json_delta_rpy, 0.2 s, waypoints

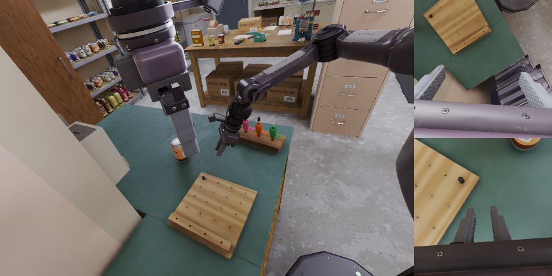R 603 -239 113, 43 24 -87, 48 -88 -1, 22. L 505 87 513, 0 0 -100, -71 71 0, 110. Base. Camera 348 277 677, 38 -66 -64, -91 -37 -17

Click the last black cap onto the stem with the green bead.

{"right": {"position": {"x": 46.3, "y": 72.5, "z": -40.0}, "rotation": {"roll": -0.1, "pitch": -0.4, "yaw": -13.8}}, "left": {"position": {"x": -0.3, "y": -0.1, "z": 0.2}, "rotation": {"roll": -0.1, "pitch": 0.0, "yaw": -0.5}}, "base": {"forward": -0.4, "left": 0.2, "turn_left": 0.0}}
